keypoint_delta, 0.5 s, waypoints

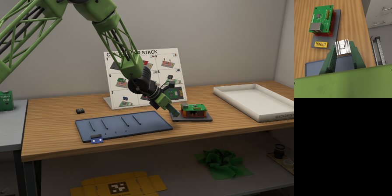R 135 520 1276, 66 70 28, 37 2 -93, 35. Base. Camera 1402, 1 33 94, 100 -2 0

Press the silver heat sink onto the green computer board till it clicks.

R572453524426514532453517573 B500500500
